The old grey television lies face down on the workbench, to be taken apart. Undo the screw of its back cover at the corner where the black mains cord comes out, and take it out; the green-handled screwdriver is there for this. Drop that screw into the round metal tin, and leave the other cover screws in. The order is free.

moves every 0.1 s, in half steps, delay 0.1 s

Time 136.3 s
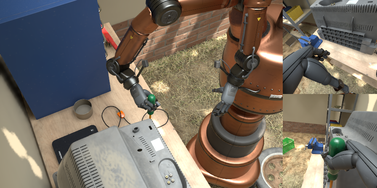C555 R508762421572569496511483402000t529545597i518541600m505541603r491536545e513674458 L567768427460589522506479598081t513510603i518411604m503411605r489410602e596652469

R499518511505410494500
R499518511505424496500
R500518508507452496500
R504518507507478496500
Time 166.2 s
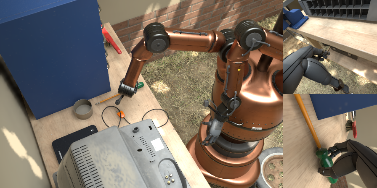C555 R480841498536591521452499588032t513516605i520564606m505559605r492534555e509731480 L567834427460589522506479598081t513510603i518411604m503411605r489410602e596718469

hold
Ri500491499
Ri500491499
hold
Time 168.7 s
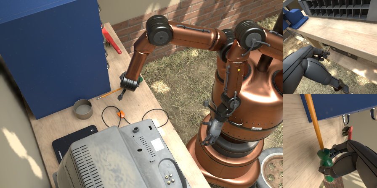C555 R479833501534591525441500580022t512519605i521552606m505556605r492535547e512722482 L566834427461589522506479598081t513510603i518411604m503411605r489410602e596718469

R493490540500464500500
R493492540500462500500
R495492539500462500500
R495494539502464501500
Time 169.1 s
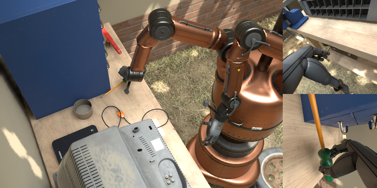C555 R477831511525591534419501558022t513520604i520553606m506556605r492536547e514716486 L566834427461589522506479598081t513510603i518411604m503411605r489410602e596718469

R493494540501464502500
R495494539500462500500
R497494539502462499500
R496494537500464500500
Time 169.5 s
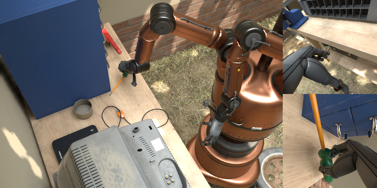C555 R476830520514591540406500533022t513520604i520553606m506556605r492536547e515714491 L566834427461589522506479598081t513510603i518411604m503411605r489410602e596718469

R495500531500464500500
R498504528500462500500
R499508523501462502500
R499510519501462502500e506510553
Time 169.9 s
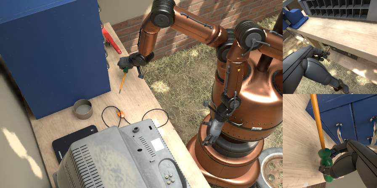C555 R475831526502591542400500506022t513520604i520553606m506556605r492536547e516714501 L566834427461589522506479598081t513510603i518411604m503411605r489410602e596718469

R501514516500462500500e506512553
R501514518500462500500e506514548
R499516519500464500500e508516546
R496516522500466500500e508520548
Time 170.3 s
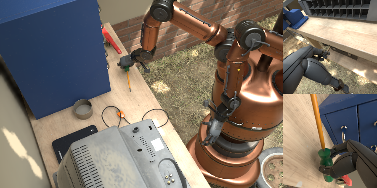C555 R474835530491591541402500478022t513520604i520553606m506556605r492536547e518717512 L566834427460589522506479598081t513510603i518411604m503411605r489410602e596718469

R492516528500470500500
R491520532500474500500
R489520533502478499500
R488518529500484500500
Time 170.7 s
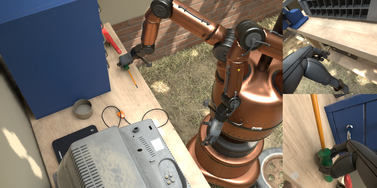C555 R472839536483591538409500459022t513520604i520553606m506556605r492536547e519723521 L566834427461589522506479598081t513510603i518411604m503411605r489410602e596718469

R489514524500492500500
R491510519501496502500
R495506512
R498504507t501514497i499491497m499495498
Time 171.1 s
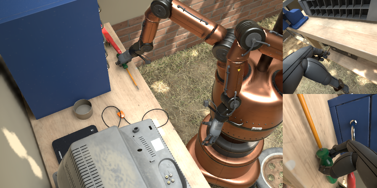C555 R469841540480591538411499455022t513520604i520553606m505556605r492536547e519726525 L567834427460589522506479598081t513510603i518411604m503411605r489410602e596718469

Rt502516496i499490497m499494498
Rt502518495i499489496
Rt502520494i498488496m500493497
hold
Rt501515496i498491497m500495498
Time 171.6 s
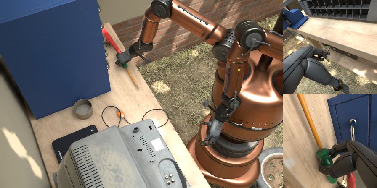C555 R469841541480591537411499455022t513520604i520552606m505555604r492536547e519726525 L567834427460589522506479598081t513510603i518411604m503411605r489410602e596718469

Rt500505499i500497499m500498500
R501504502t500499500i500501500m500501500
Rt500497500i500503500m500503500
Rt500496500i500506500m500505500
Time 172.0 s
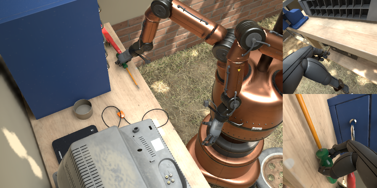C555 R469841541480591537411499455026t513516604i520553606m505557604r492536547e519726525 L567834427460589522506479598081t513510603i518411604m503411605r489410602e596718469

Rt500490500i501519500m500513501r500499504
Rt500490500i500521499m500510501r500498505
Rt500495500i500521499r500498507
Rt500501500i499514498
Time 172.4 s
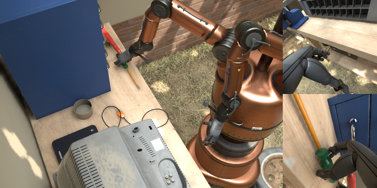C555 R469842541480591537411499455049t513507604i520570605m505567605r492534551e519727525 L567834427460589522506479598081t513510603i518411604m503411605r489410602e596718469

Rr500500504
Rt500503500i500502500
R503490495i500495501
R507480488i501491502m501500500
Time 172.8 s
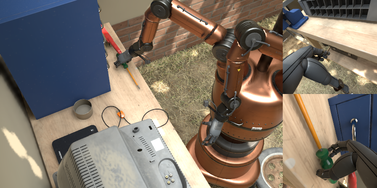C555 R469841540481591537411499455049t513511604i519576604m505568605r492534555e519726525 L566834427461589522506479598081t513510603i518411604m503411605r489410602e596718469

R512464478499500498500
R515452468497500497500
R519440461493500496500i500498500
R524432455488500495500
